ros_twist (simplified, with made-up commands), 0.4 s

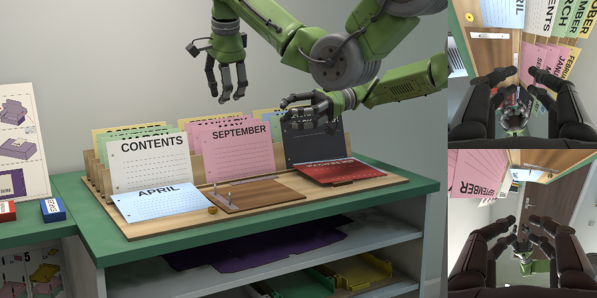R 447 106 999, 0 99 -14, -98 -3 -19, 20, tips 18 -18 147, 18 18 147, -18 18 147, -18 -18 147. L 443 278 1069, 32 -13 -94, 95 5 32, 17, tips 18 17 147, 18 -17 146, -18 -17 147, -18 17 146. Base. Camera -642 802 1257, 87 -42 -25, -44 -90 -3

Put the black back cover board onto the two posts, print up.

right_twist: {linear: {x: 0.000, y: 0.000, z: 0.000}, angular: {x: -0.01, y: 0.01, z: 0.00}}
right_gripper: {position: 0.020}
right_thumb: {thumb_x: 0.000, thumb_y: 0.000, thumb_z: 0.000}
right_index: {index_x: 0.000, index_y: 0.000, index_z: 0.000}
right_middle: {middle_x: 0.000, middle_y: 0.000, middle_z: 0.000}
right_ring: {ring_x: 0.000, ring_y: 0.000, ring_z: 0.000}
left_twist: {linear: {x: 0.008, y: -0.019, z: -0.004}, angular: {x: 0.01, y: 0.04, z: 0.00}}
left_gripper: {position: 0.018}
left_thumb: {thumb_x: 0.000, thumb_y: 0.000, thumb_z: 0.000}
left_index: {index_x: 0.000, index_y: 0.000, index_z: 0.000}
left_middle: {middle_x: 0.000, middle_y: 0.000, middle_z: 0.000}
left_ring: {ring_x: 0.000, ring_y: 0.000, ring_z: 0.000}
cmd_vel: {linear: {x: 0.000, y: 0.000}, angular: {z: 0.000}}
